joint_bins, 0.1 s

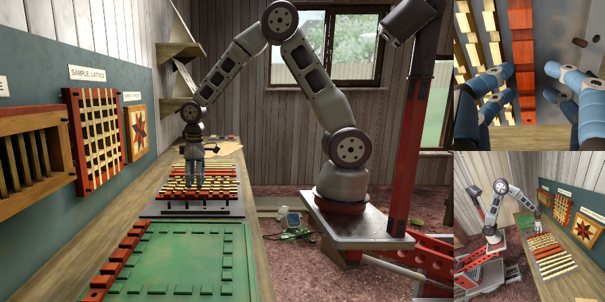R joints 8 26 114 0 40 -97, 777 -71 926, 0 0 -100, 3 100 0, 36, tips 18 -26 147, 18 26 147, -18 26 146, -18 -26 147. Torso joints 395. Camera 657 808 1245, 1 -97 -23, -100 -1 0

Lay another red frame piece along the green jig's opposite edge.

128 130 129 128 125 128 74 128 128 128 128 128 128 128 128 128 128 128 128 128
